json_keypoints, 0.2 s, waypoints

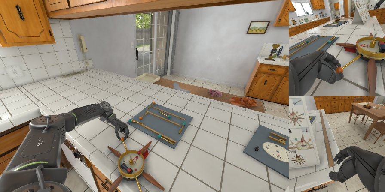R 311 -642 113, 11 60 -79, 78 -54 -31, 32, tips 13 17 104, 20 61 105, 5 62 106, -8 34 55, -18 32 50. L 442 449 33, -34 -35 -87, -74 67 2, 15, tips 13 -25 104, 20 -53 106, 4 -53 105, -8 -34 49, -17 -32 46. Base. Head 37 29. Camera 125 54 574, 70 53 -48, 60 -80 0
{"right": {"points": [297.4, -714.1, 207.4, 290.6, -627.6, 120.6, 331.0, -655.8, 104.8], "thumb": [12.9, 17.1, 104.0], "index": [20.3, 61.1, 104.8], "middle": [4.8, 61.8, 105.6], "ring": [-7.9, 33.7, 55.5], "little": [-17.9, 32.5, 49.7]}, "left": {"points": [482.6, 490.7, 137.9, 428.6, 460.4, 33.7, 454.4, 437.2, 32.8], "thumb": [13.0, -25.4, 104.0], "index": [19.7, -52.9, 105.6], "middle": [4.5, -52.5, 104.8], "ring": [-8.0, -34.1, 49.3], "little": [-17.1, -32.4, 45.6]}, "base": [0.0, 0.0, 0.000], "head": [0.642, 0.498]}

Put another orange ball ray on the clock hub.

{"right": {"points": [297.0, -714.2, 207.5, 290.0, -627.4, 120.9, 330.8, -655.9, 104.9], "thumb": [13.0, 17.1, 104.0], "ring": [-7.9, 33.7, 55.6], "little": [-17.7, 32.5, 49.7]}, "left": {"points": [481.7, 490.7, 134.9, 433.1, 455.3, 30.5, 449.3, 441.1, 30.0], "thumb": [14.3, -40.6, 99.1], "index": [18.5, -43.4, 102.3], "middle": [4.5, -45.1, 101.9], "ring": [-8.2, -33.5, 49.4], "little": [-17.0, -32.8, 45.1]}, "base": [0.0, 0.2, 0.000], "head": [0.641, 0.498]}
